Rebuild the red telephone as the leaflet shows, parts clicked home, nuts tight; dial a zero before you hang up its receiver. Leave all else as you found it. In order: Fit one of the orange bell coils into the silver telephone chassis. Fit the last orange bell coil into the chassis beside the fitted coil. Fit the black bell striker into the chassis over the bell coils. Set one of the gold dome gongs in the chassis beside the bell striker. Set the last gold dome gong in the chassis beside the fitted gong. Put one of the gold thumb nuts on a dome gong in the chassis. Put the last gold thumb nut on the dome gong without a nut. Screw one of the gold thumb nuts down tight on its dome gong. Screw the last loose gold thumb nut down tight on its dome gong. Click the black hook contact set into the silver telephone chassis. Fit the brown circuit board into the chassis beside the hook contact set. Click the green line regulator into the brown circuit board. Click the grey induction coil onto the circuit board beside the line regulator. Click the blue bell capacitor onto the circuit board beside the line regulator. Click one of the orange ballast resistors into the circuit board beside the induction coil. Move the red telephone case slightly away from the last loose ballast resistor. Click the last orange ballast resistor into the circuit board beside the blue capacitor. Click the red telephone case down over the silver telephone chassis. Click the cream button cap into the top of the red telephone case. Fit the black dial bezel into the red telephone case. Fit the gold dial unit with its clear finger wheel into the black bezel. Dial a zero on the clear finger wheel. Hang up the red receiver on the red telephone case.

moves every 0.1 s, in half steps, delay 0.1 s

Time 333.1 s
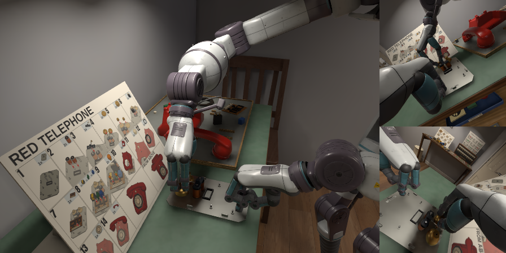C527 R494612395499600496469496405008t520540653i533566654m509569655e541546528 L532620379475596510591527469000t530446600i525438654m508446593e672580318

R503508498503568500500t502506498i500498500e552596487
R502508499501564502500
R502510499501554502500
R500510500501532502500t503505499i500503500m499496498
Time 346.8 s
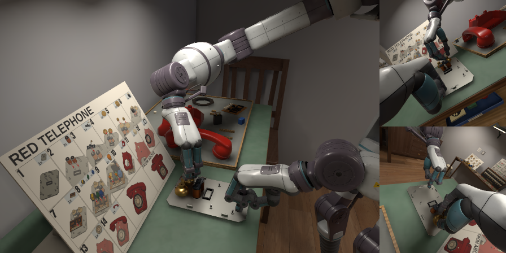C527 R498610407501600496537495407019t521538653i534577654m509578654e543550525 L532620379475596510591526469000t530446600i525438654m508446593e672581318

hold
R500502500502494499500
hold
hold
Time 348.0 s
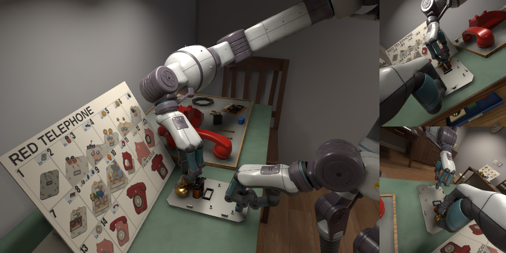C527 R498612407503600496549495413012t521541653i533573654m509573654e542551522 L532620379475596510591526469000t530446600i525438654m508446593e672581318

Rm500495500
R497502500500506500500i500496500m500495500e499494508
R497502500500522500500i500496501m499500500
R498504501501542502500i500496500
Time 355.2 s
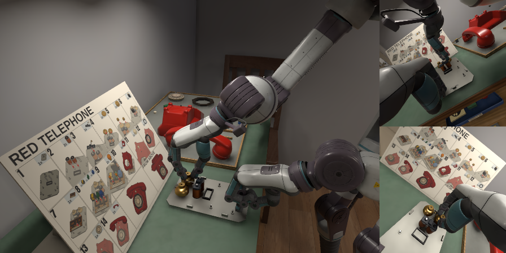C527 R498612407495600501401495513010t520540653i533568654m509573655e576591504 L532620379475596510591526469000t530446600i525438654m508446593e672581318

R498492501500436500500t500496500i500504500m500504499
R497498502499412498500t501497500i500505500m500504500e471462603
R498502504498402497500t501500500i500508500
R496500505498400497500
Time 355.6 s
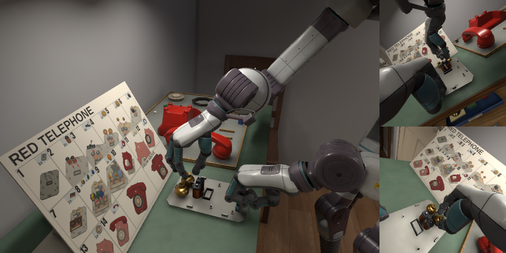C527 R498610407495600501408495461017t521537653i533572654m509577654e570583522 L532620379475596510591527469000t530446600i525437654m508446593e672580318

R497502502496404498500
R494498502495410496500
R495500504496414495500
R494500502496418495500
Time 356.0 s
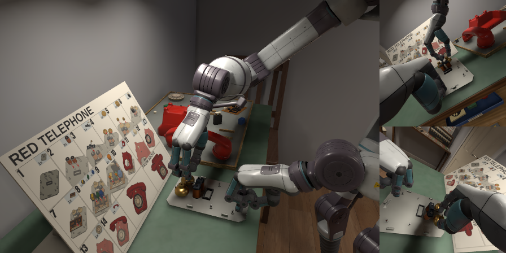C527 R498610407497600498454496411019t521538653i533577654m509577654e560570533 L532620379475596510591526469000t530446600i525438654m508446593e672580318

R494500502498418497500
R494500502498416497500
R494500499499414496500
R496500498499424496500
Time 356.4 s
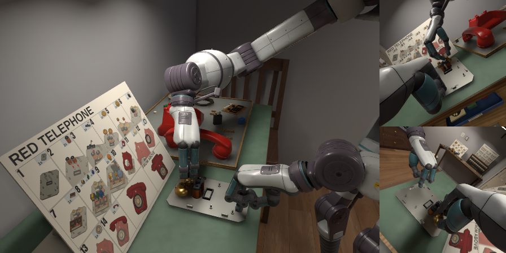C527 R498610408500600496514496401019t521538653i533577654m509577654e551562526 L532620379475596509591526469000t530446600i525438654m508446593e672580318

R494500499500440497500
R496500501500462497500
hold
R498502501502496499500
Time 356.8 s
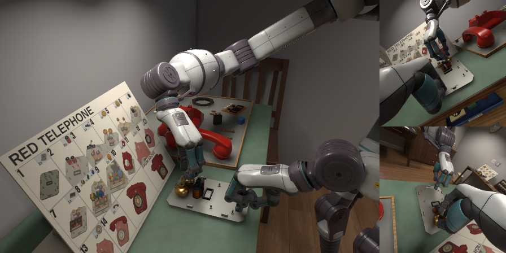C527 R498610407503600496550495413019t521538653i533577654m509577654e547559518 L532620379475596510591526469000t530446600i525438654m508446593e672580318

hold
hold
R499508498
R499514498500502500500
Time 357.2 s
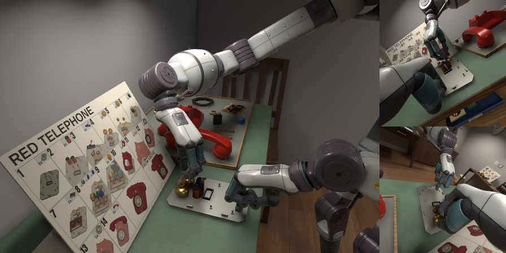C527 R498610407503600496551496414019t521538653i533577654m509577654e547559518 L532620379475596510591526469000t530446600i525438654m508446593e672580318

R499516498
R497512500i500501500
Rt500504500i500498500m500497500
R500506500500502500500t500505500i500498501m500496500
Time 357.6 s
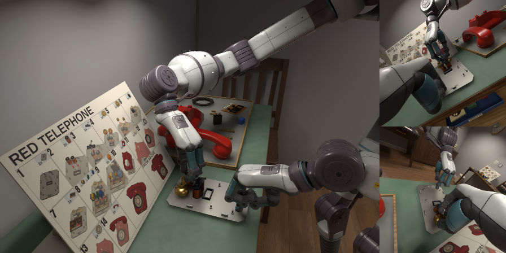C527 R498612407503600496550495413018t521538653i533577654m509577654e548560518 L532620379475596510591526469000t530446600i525438654m508446593e672580318

R499504498500504500500m500496500
R497502500500504500500t500499500i500497500m500496500
Ri500495500m500496500
R499502498500504500500i500495500m500496500
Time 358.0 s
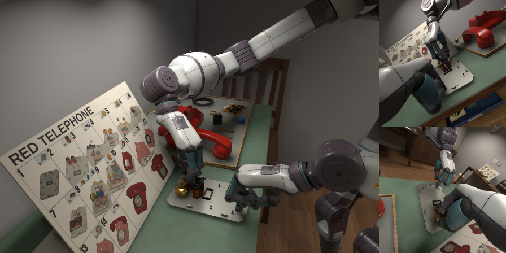C527 R498613407502600496548496412012t521541653i533574654m509572654e548561518 L532620379475596510591526469000t530446600i525438654m508446593e672580318

R499502498500518500500i500495500m500501500
R500502500500536500500i500495500m500501500
R498502501500558500500i500495500
R500502500500578500500t501504499i500499499m500497499e543534558
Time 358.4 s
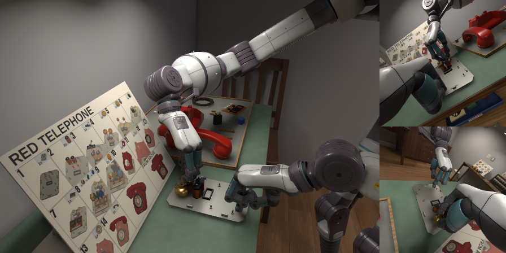C527 R498613407502600496530496405010t521539653i534568655m509572654e551563525 L532620379475596510591527469000t530446600i525438654m508446593e672580318

R500502500500586500500t501509498i499498498m500495499e556550546
R502502499498586501500t501512497i499496498m499494498
R500502497500584503500t501507498i499498499m499496498e552548517
R500502497500584503500
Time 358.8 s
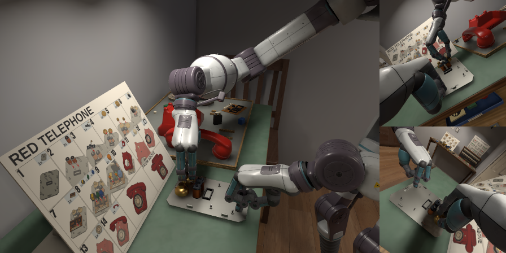C527 R498612407499600496469496405007t520542653i533567654m509571655e562573532 L532620379475596510591527469000t530446600i525438654m508446593e672580318

R499502496501588502500t502507498m500495498
R499502496502592503500t502508498i500498499
R499502496502596503500t502509498i500497499m500494498
R499502496502600503500t502510498
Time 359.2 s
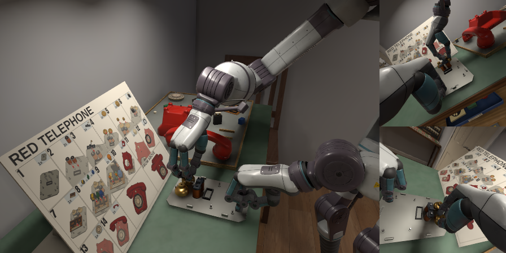C527 R498613407497600497417496444007t521541653i533566654m509571654e573586522 L532620379475596510591526469000t530446600i525438654m508446593e672580318

R499502496504600502500
R499502496504586502500t502511497i499497499m499493497
R500502497504564502500t502509497i499497499m499494497e515516419
R500502497503536500500t501504499i500499500m500497499
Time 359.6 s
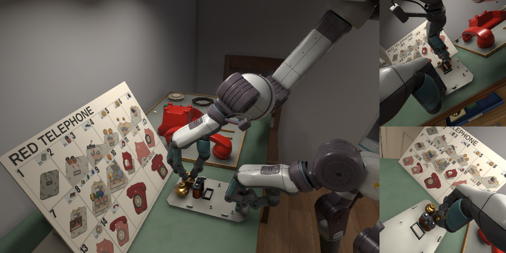C527 R498612407495600500400495507006t521542653i533566654m509571654e580593502 L532620379475596510591526469000t530446600i525438654m508446593e672581318

R499502498503512500500t500499500i501500500m501500500
R499500498503500500500t500499500i500501500m500501500
R499498498502494499500t500499500m500501500
R499492498502480499500t500499500i499501500m500501500
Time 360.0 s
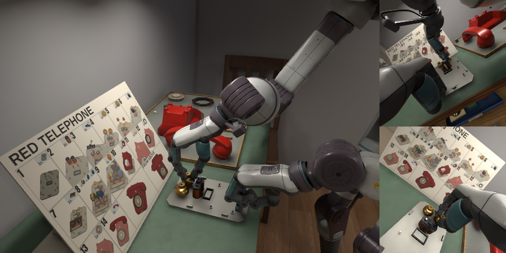C527 R498612407495600501401495516009t521541653i534567654m509572655e580593500 L532620379475596510591526469000t530446600i525438654m508446593e672580318

R499488498500462500500t500497500i500502500m500502500
R498490501499436498500t500496500i500504500m500505500
R500498503499414498500t500497500i500505500e467464604
R498502504499402498500t501500500i500507500
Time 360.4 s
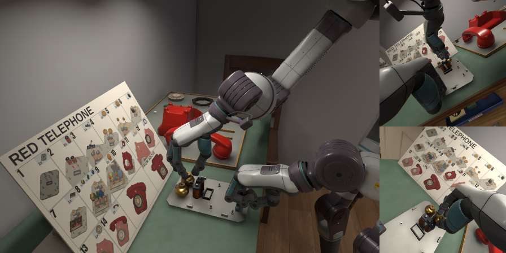C527 R498610407495600501402495480015t520538653i533570654m509576655e575589514 L532620379475596510591527469000t530446600i525437654m508446593e672581318

R498502504498400497500i500506500
R495500504496404495500
R495500504495408496500i500502501
R494500502495412496500i500501501
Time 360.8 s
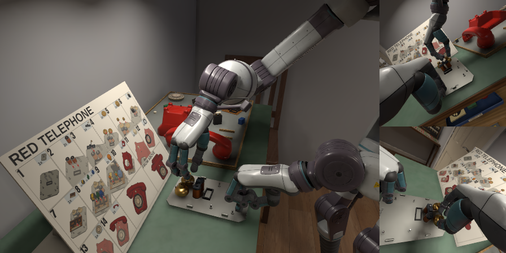C527 R498610407496600499440497420019t521538653i533577654m509578655e565576530 L532620379475596510591526469000t530446600i525438654m508446593e672581318

R494502502498416497500
R494500502498416497500
R494502502499414496500
R496500501499414496500
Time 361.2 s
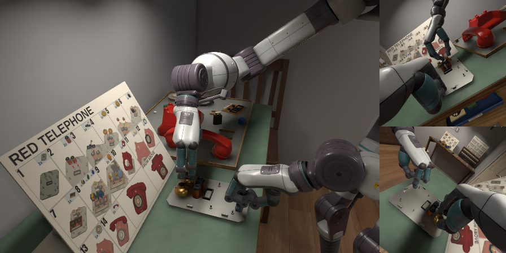C527 R498610407499600496499496400019t521538653i533577655m509578655e554566528 L532620379475596510591526469000t530446600i525438654m508446593e672581318

R496500498499426496500
R497502500499440496500
R497502500500464497500
hold
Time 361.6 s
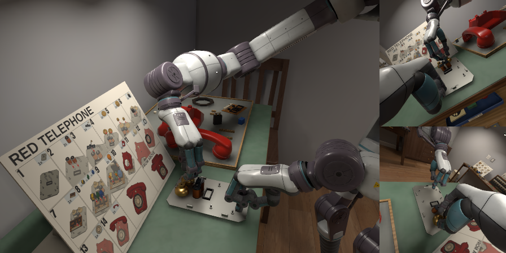C527 R498610407502600496548495412019t521538653i533577655m509578655e548561518 L532620379475596510591526469000t530446600i525438654m508446593e672581318

R500502500502498499500
hold
hold
R497508500
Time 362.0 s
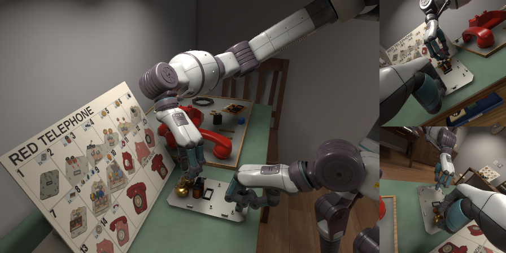C527 R498610408503600496550495413019t521538653i533577655m509578655e548561517 L532620379475596510591526469000t530446600i525438654m508446593e672581318

R499514498
R499516498
R497512500i500498500m500498500
Rt500504500i500496500m500494499
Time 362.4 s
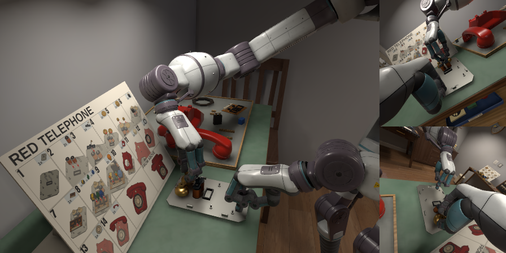C527 R498612407503600496550495413018t521538653i533575654m509578655e548562517 L532620379475596510591526469000t530446600i525438654m508446593e672581318

R500506500500502500500i501496500
R499504498500504500500i500495500m500495500
Rt500499500i500495500m500496500
R499502498500502500500t500498500i500495500m500501500
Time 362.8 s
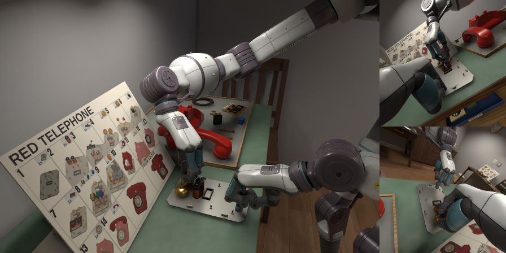C527 R498613407503600496548495412010t521540653i534570655m509571655e549562517 L532620379475596510591526469000t530446600i525438654m508446593e672581318

R500502500500504500500i500494500m500501500
R498502501500520500500t500503500i500499500m500499500
R497502500500538500500t501507499i499498499m500496499
R499502498501560502500t501508499m499495499
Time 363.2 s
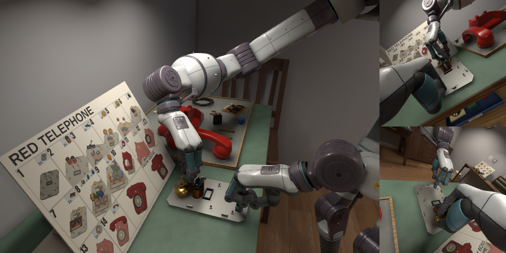C527 R498613407502600496535496406009t521540653i534567655m509572655e551564521 L532620379475596510591527469000t530446600i525438654m508446593e672581318

R499502498501576502500i499497498
R500502497498584501500t501507498m499495498e560554541
R500504497498586501500t501508498e568566522
R500504497500588503500t501508498i499496499
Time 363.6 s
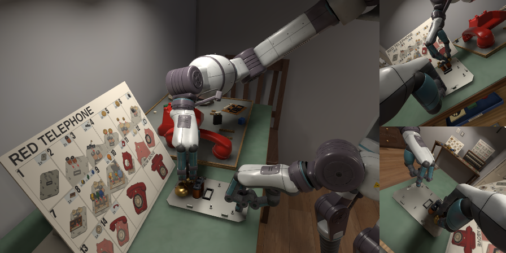C527 R498613407500600496475496403007t520541653i533567654m509570654e562573529 L532620379475596510591526469000t530446600i525438654m508446593e672581318

R500504497500588503500t503509498m500495499
R502502496501590502500t503510497m500496499
R501504494501594502500t503511497i499495499m500495499
R501504494502598503500
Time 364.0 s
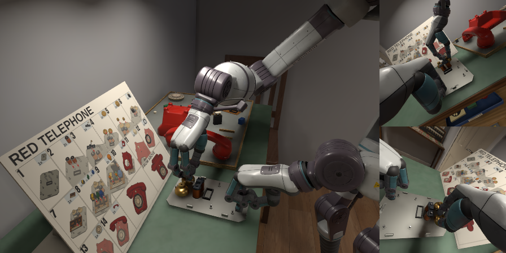C527 R498612407497600497420496440006t520542653i533566654m509570654e573585524 L532620379475596510591526469000t530446600i525438654m508446593e672580318

R501504494504600502500t503512497m500494498
R499504496504598502500
R501504494504580502500 Li499494501
R502504496503558500500t503509498i499497499m499495498e506506431
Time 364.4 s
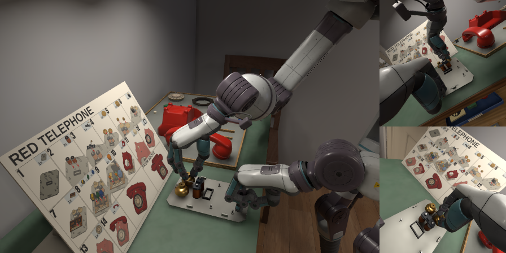C527 R498612407495600500400495503005t520542653i533566655m509570655e582595502 L532620379475596510591526469000t530446600i525438654m508446593e672581318

R502504496503530500500t501503499i500499499m500498499
R500504497t500499500i500500499m500499500
R500502497503498498500t500499500i500501500m500501500
R500498497503492498500t500499500
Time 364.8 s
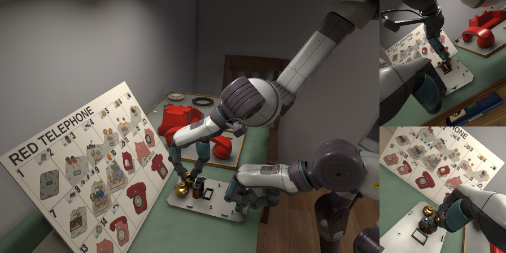C527 R498612407494600501401494516008t519541653i534567654m509571655e582594499 L532620379475596510591526469000t530446600i525438654m508446593e672580318

R500492497502476499500t500499500i500501500m500501500e486492528
R499488498499456498500t500496500i500502500m500502499e480486554
R498492501499432498500t501494500i500508500m500507499e474476583
R500498503499412498500t502496500i500510500m500507499e467464604
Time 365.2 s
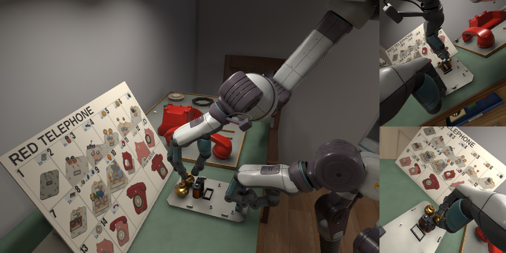C527 R498610406494600501401494485014t519538653i534570655m509574655e578591509 L532620379475596510591527469000t530446600i525438654m508446593e672581318

R498502504498400497500t502499500i500507500m500504500
R497502502498400497500t501502500
R495500504498404497500m500499500
R497500502498410497500
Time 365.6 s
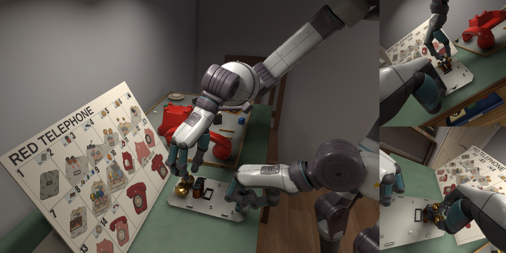C527 R498610407496600499436496423020t521537653i534577655m509579655e568579528 L532620379475596510591526469000t530446600i525438654m508446593e672581318

R495500504496414495500 Li498493501
R494502502496416495500
R493500500496414495500
R496502501499412496500
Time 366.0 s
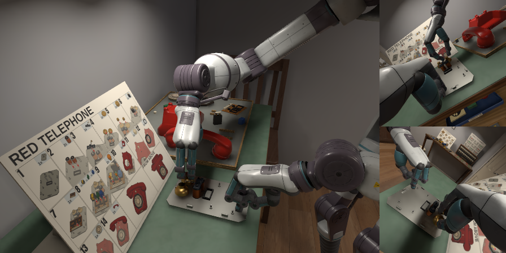C527 R498610407499600496495496400020t521538653i534577655m509578655e557568530 L532620379475596509591526469000t530446600i525438654m508446593e672581318

R496500501499414496500
R496500498498426497500
R494500499499446498500
R497502500502472499500
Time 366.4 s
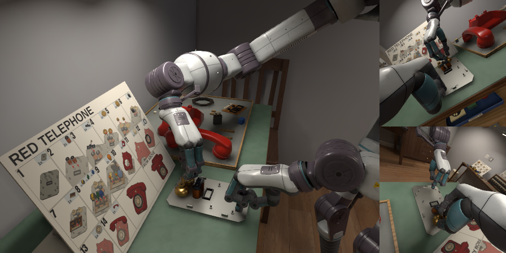C527 R498610407502600495546495411020t521538653i534577655m509578655e549562519 L532620379475596510591526469000t530446600i525438654m508446593e672581318

R499502498502490499500
R500502500
hold
hold
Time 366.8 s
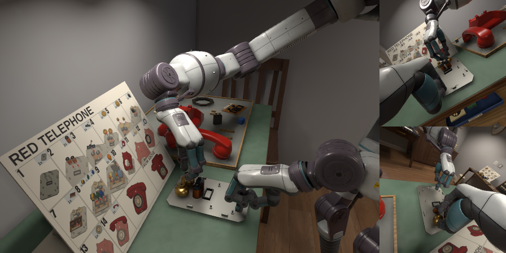C527 R498610407502600496550496413020t521538653i534577655m509578655e549562517 L532620379475596510591526469000t530446600i525438654m508446593e672581318

hold
R496508498
R496514498502502499500
R499514498
R500510500t500502500i500498500m500498500
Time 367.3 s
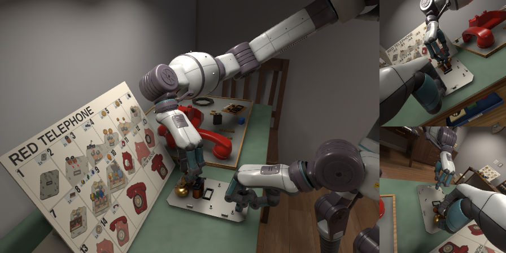C527 R498612407503600497549496413019t521538653i533576654m509578655e549562516 L532620379475596510591526469000t530446600i525438654m508446593e672581318

R500508500500502500500t500505500i500496500m500495500
Ri500496500m500495500
R497504500500504500500t500502500i500495500m500495500
Rt500499500i500495500m500495500
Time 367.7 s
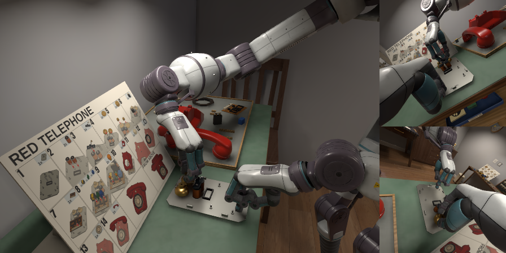C527 R498612407502600497548496412011t521541654i533572654m509573655e549563517 L532620379475596510591526469000t530446600i525438654m508446593e672581318

R499502498499504498500i500495500m500495500
R499502498500506500500t501502500i500499500m500499500
R498502501500522500500t501508498i500499499m500499499
R500502500500542500500t501513497i499498499m500498498
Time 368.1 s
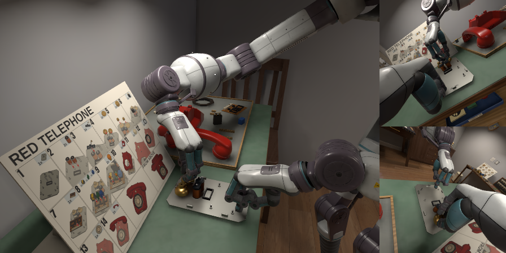C527 R498612407502600496540496409009t521540654i534570655m509570655e550564519 L532620379475596510591527469000t530446600i525438654m508446593e672581318

R500504500500564500500t501514496i499496498m499496497
R500502497500578500500e548538552
R502502496498584501500t503512496i499495498m499494497e564560533
R501502494500586503500m500496499
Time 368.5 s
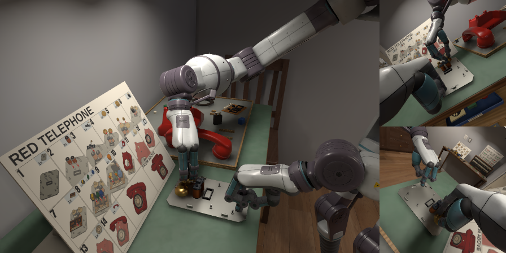C527 R498613408500600496488496401006t519543653i534569654m508569653e560572528 L532620379475596510591526469000t530446600i525438654m508446593e672581318

R501502494500588503500t504512497e560556503
R501502494500590503500
R502502493501592502500 Li499493501
R500502493501596502500
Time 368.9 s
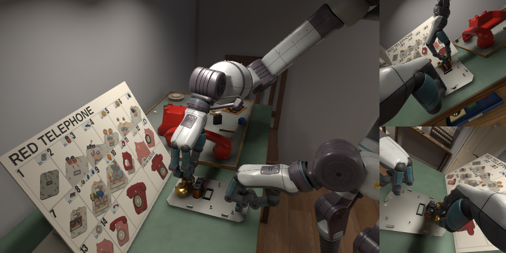C527 R498613407498600497429496430006t520543653i533568654m509570654e572584525 L532620379475596510591526469000t530446600i525438654m508446593e672580318

R500502493502600503500
R500502493502600503500
R498502494504594502500
R498502494504576502500e511514410
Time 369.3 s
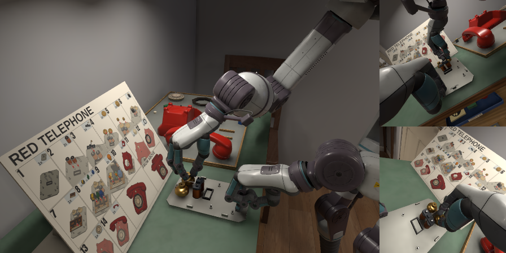C527 R498612407496600499400496494006t520543653i533568654m509570654e583595505 L532620379475596510591526469000t530446600i525437654m508446593e672581318

R499502496504554502500t503508498i499498499m500496498
R500502497503526500500t500501500i500499500m500499500e495498469
Rt500499500i500499500m500500499
R500498497502498499500t500498500i500500499m500501500
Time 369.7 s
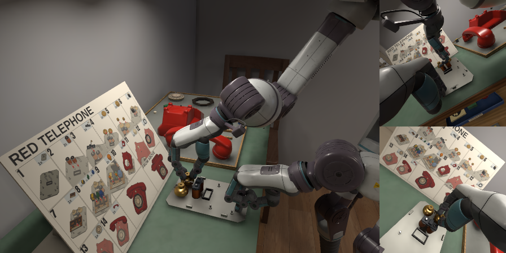C527 R498612407495600501402495518007t520543653i534569654m509572655e582595497 L532620379475596510591526469000t530446600i525437655m508446593e672581318

R500496497502490499500
R499490498500472500500t500498500i500501500 Li499495501
R499486498500450500500t500496500i500504500m500503499
R498492501499426498500t501496500i500507501m500505499e472474590
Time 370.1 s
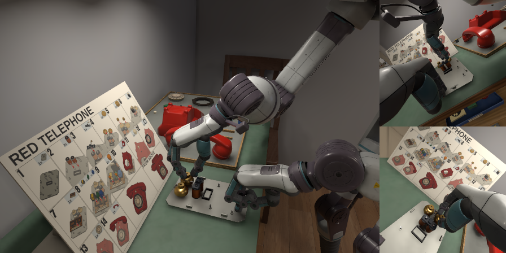C527 R498610406495600501400495497011t520540653i534571654m509574654e580593504 L532620379475596510591527469000t530446600i525437655m508446593e672581318

R498500504499408498500t501498500m500505500e463460609 Li499497500
R496502505498400497500t501499500m500502500
R498502504498400497500t501500500i500502500
R497500502496404498500
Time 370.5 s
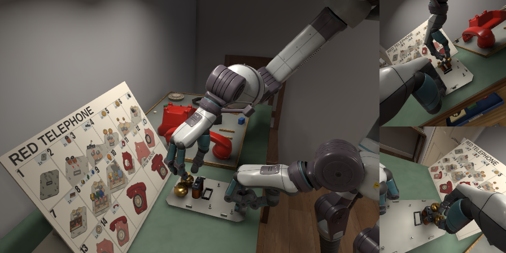C527 R498610407495600499426496433019t521538653i534577654m509578654e571583524 L532620379475596510591527469000t530446600i525437655m508446593e672581318

R497502502495408496500
R495500504496412495500
R494500502496412495500
R494500502498412497500
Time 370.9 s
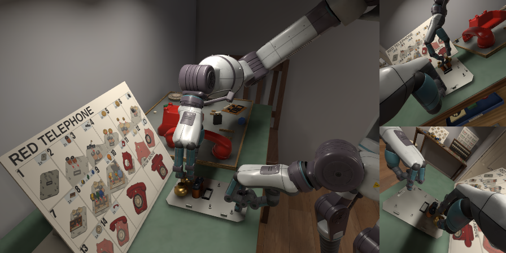C527 R498610407498600497484496401019t521538653i534577654m509578654e559571530 L532621379475596510591527469000t530446600i525437655m508446593e672581318

R493500500499410496500e454466447
R494500499499418496500 Li499498500
R496500498499434496500
R497500500500456497500
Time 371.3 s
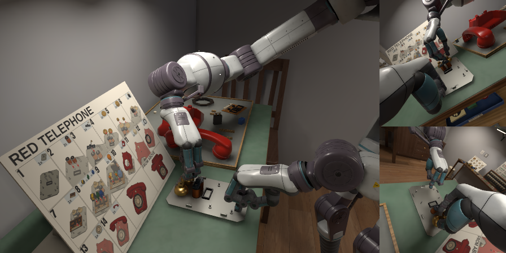C527 R498610407502600496541495409019t521538653i534577654m509578654e551564519 L532621379475596510591527469000t530446600i525437654m508446593e672581318

R500500500502480499500
hold
hold
hold
